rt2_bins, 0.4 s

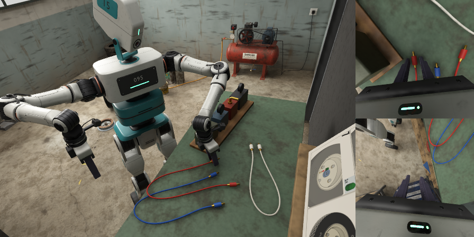R 420 -340 198, -1 2 -100, 100 10 -1, 34. L 514 167 14, 3 21 -98, 99 -12 0, 34. Base. Camera 1117 -284 853, -72 35 -60, 50 86 -11

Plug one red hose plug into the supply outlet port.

0 128 128 128 128 128 128 187 128 128 127 128 128 128 255 128 128 128
